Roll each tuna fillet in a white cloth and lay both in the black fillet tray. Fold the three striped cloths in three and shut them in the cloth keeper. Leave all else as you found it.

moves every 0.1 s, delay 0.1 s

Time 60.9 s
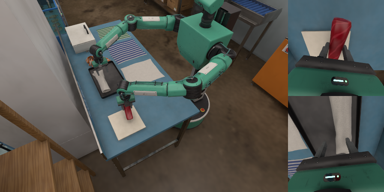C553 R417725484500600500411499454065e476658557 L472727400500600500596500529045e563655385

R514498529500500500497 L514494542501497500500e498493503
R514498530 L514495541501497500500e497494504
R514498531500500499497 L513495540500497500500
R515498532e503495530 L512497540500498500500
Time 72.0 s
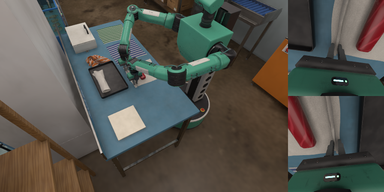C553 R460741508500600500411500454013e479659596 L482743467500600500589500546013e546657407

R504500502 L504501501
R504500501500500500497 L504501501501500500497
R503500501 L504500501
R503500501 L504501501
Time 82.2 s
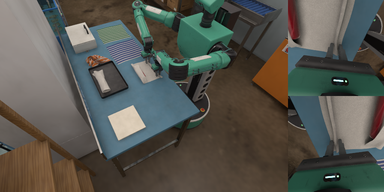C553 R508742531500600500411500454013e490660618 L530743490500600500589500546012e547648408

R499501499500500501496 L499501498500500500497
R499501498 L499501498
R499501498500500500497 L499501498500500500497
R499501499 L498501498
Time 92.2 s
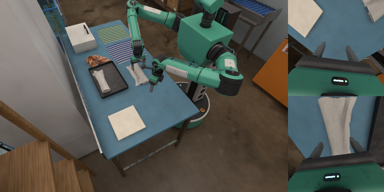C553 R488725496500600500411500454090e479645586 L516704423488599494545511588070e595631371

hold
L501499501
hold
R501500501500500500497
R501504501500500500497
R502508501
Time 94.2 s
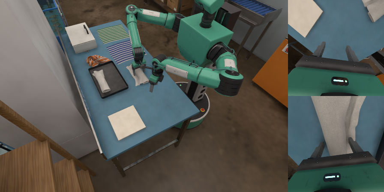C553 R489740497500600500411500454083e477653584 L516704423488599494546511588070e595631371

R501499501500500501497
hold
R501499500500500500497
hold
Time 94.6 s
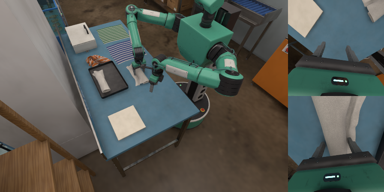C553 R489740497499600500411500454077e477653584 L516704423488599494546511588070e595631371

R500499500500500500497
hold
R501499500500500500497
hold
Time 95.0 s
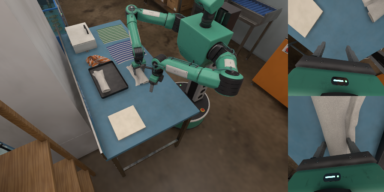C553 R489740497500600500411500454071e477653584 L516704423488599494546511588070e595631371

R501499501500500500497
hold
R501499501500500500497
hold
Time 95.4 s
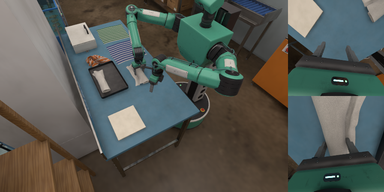C553 R489740497500600500411500454065e477653584 L516704423488599494546511588070e595631371

R500500500500500500497
hold
R501499500500500500497
hold
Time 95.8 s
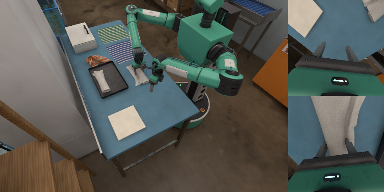C553 R489740497500600500411500454059e477654584 L516704423488599494546511588070e595631371

R501499500500500500497
hold
R501499501500500500497
R501499501
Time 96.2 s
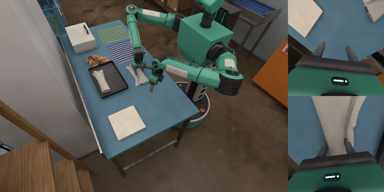C553 R489740497500600500411500454053e477654583 L516704423488599494546511588070e595631371

R501499501500500501497
hold
hold
hold
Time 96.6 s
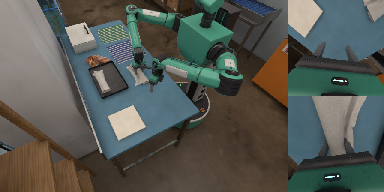C553 R489740497500600500411500454050e477653583 L516704423488599494546511588070e595631371

R500495500 L501499500500498500500
R500490500e501493499 L501498500500497501500
R500485500 L502497500500496501500
R500482500 L503497500501495501500
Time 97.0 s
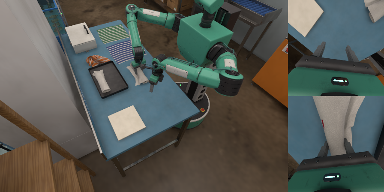C553 R489738497500600500411500454050e478652584 L516703423487599493543511590070e595631371

R499480501 L503498500501494501500
R498480501 L503497500501493501503
R498481500 L503497500501492501500
R497483500 L503497500501491501500
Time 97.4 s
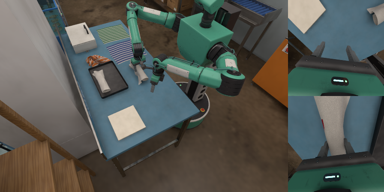C553 R488730497500600500411500454050e479648585 L517702423487599494534511594073e597631370

R494486500 L503497499501491502500
R490487499 L503496499501491502500
R484487498 L504496499501490501500
R478488497 L504496499501490501500
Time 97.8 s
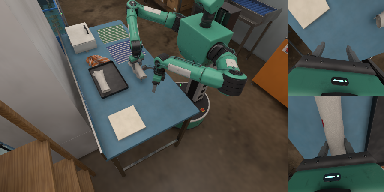C553 R484724497500600500411500454050e479646586 L518701422485599493520510597073e598630370

R473489496e500497497 L503496500501490502500
R471490495e500496495 L503496500501490502503
R470490495 L504496499501490501500
R470492495 L504496499501490501500e503496500
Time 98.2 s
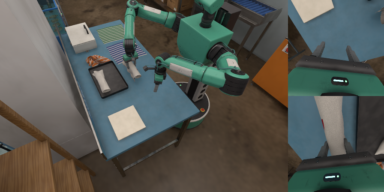C553 R472720495500600500411500454050e479645586 L519700422484598492505508600076e600629370

R472494496 L504496499501490502500e503495501
R474496496 L504496499501490502500
R477498496 L503496499501490502500
R479500497 L503497499501491501500
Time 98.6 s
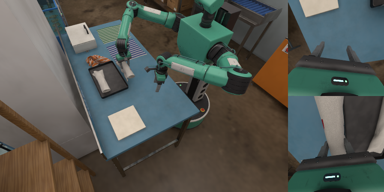C553 R460719493500600500411500454050e479646583 L520699421483598492489507599076e602628370

R479502497 L503497500501492501500
R479504497 L503497500501493501503
R480505497 L503497500501493501500
R481506497 L503497500501494501500
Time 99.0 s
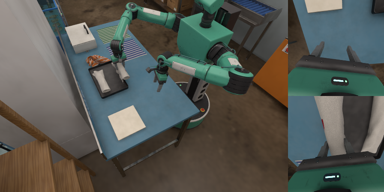C553 R450721492500600500411500454050e478648580 L521698421482598491477505597079e603627370

R483506497 L502497500501495501500
R486505498 L502498500500496501500
R490502499
R494501500 L502498500500499500500
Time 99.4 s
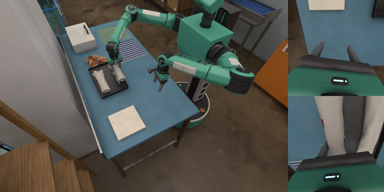C553 R443724490500600500411500454050e477651576 L521697421482598490471504595079e604627370

L501498500500499500500
hold
hold
hold
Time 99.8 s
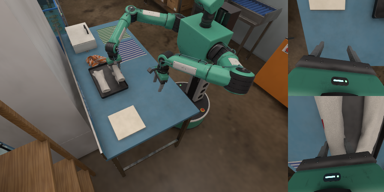C553 R442724490500600500411500454050e477651576 L521697421482598490470504595079e604627370

hold
hold
hold
hold
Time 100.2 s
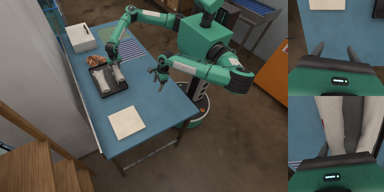C553 R442724490500600500411500454050e477651576 L521697421482598490470504595079e604627370

hold
R501503500
R501507500
R501510501
R501511501
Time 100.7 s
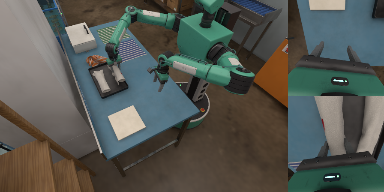C553 R442726490500600500411500454050e476652575 L521697421482598490470504595079e604627370

R502511501e499504496
R502510500e499504495
R500507499e499505495
R497506499e499506494
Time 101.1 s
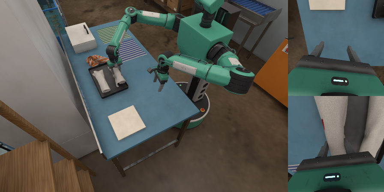C553 R442731490500600500411500454050e476654575 L521697421482598490470504595079e604626370

R494504497e499505491
R493503496e499505490
R492502495e499505489
R492502496e499505489
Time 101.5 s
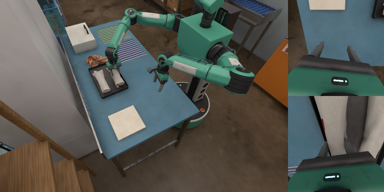C553 R440734489500600500411500454050e476656572 L521697421482598490470504595079e604627370

R493503496
R494502496
R494501497
R493501497
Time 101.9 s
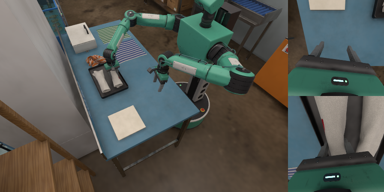C553 R436736487500600500411500454050e475657569 L521697421482598490470504595079e604627370

R494502497
R495502497
R496501498
R496501498
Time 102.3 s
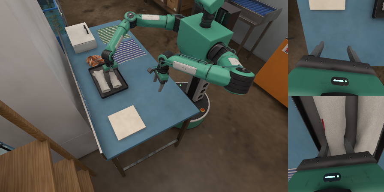C553 R433737486500600500411500454050e475659566 L521697421482598490470504595079e604627370

R496501498
R496500498
R497500498
R499500499
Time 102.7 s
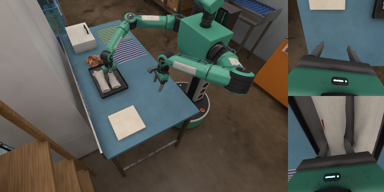C553 R431738485500600500411500454050e475660564 L521697421482598490470504595079e604627370

hold
R500499501
hold
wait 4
R501499500500500500515
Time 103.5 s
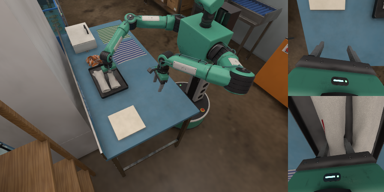C553 R430739484500600500411500454050e475661563 L521697421482598490470504595079e604627370

hold
hold
hold
R501499501500500500503
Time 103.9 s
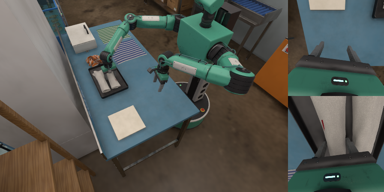C553 R430739484500600500411500454065e475661563 L521697421482598490470504595079e604627370

R501497501
R501494501
R501489501
R501485501
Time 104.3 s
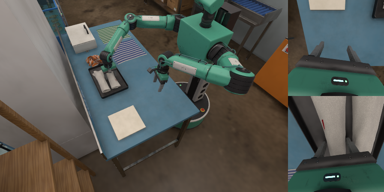C553 R430738484500600500411500454068e475660563 L521697421482598490470504595079e604627370

R501482501
R502481501
R502482501
R502482501
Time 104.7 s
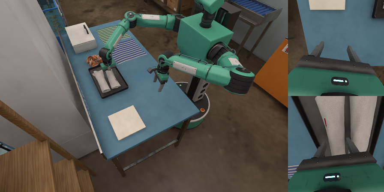C553 R430731485500600500411500454068e475657565 L521697421482598490470504595079e604627370

R502483502500499500500
R503486503
R504487503500497500500
R505486504500495501503
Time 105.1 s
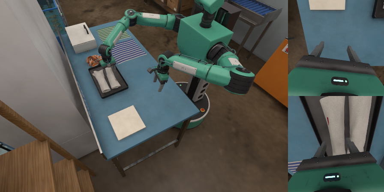C553 R431725485500600500412500453068e476654566 L521697421482598490470504595079e604627370

R507486506500493502500
R510486507500491502500
R511486507500489501500e502490508
R512486508501488501500
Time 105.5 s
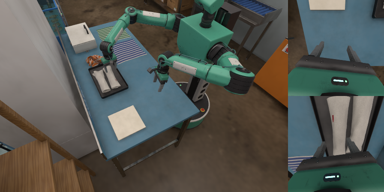C553 R434719487498600500417498445071e476651570 L521697421482598490470504595079e604627370

R513486509501486502500
R514486509500485502500
R514486510500484502500
R515486511501483503503
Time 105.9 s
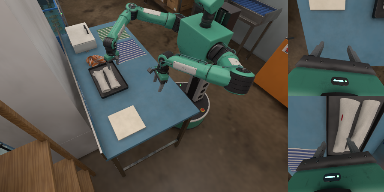C553 R439713490495600500430496429071e478646576 L521697420482598490470504595079e604627370

R516486511501483503500
R516486510501482503500
R516487510501482503500
R517487510500482502500
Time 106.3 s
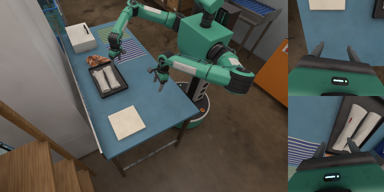C553 R445708495490599499451495413074e479643584 L521697421482598490470504595079e604627370

R517487511500481502500
R516489511501481503503
R516489510501482503500e505494513
R516489510501483502500
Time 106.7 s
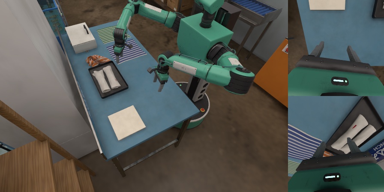C553 R452703499486599497478494403077e482642592 L521697421482598490470504595079e604627370

R515489510501484502500
R514490509501484502500
R514492508500485502500
R513493507500486502500
